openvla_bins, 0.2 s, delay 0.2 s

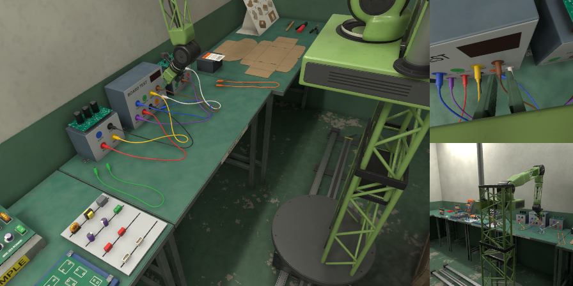R -239 -264 1339, -53 43 74, 43 -62 66, 19. Base. Camera 790, -5 -75 -65

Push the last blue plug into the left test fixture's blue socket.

144 127 137 125 112 105 46 128 128 128
